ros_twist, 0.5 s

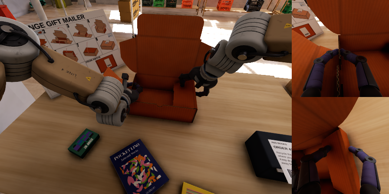R 571 -98 66, 46 17 -87, -32 -88 -34, 46, tips 0 -33 145, 0 29 145. L 572 135 61, 95 -5 -31, -5 -100 0, 0, tips 0 4 145, 0 -9 146. Base. Head 9 44. Camera 111 12 446, 71 11 -69, 15 -99 0

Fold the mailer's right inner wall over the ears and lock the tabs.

right_twist: {linear: {x: 0.018, y: -0.009, z: -0.026}, angular: {x: -0.34, y: -0.29, z: 0.45}}
right_gripper: {position: 0.029}
right_thumb: {thumb_x: 0.000, thumb_y: 0.009, thumb_z: -0.001}
right_index: {index_x: 0.000, index_y: -0.009, index_z: 0.000}
left_twist: {linear: {x: 0.000, y: 0.000, z: 0.000}, angular: {x: 0.00, y: 0.00, z: 0.00}}
left_gripper: {position: 0.000}
left_thumb: {thumb_x: 0.000, thumb_y: 0.000, thumb_z: 0.000}
left_index: {index_x: 0.000, index_y: 0.000, index_z: 0.000}
cmd_vel: {linear: {x: 0.000, y: 0.000}, angular: {z: 0.000}}
head: {pan: 0.00, tilt: 0.00}
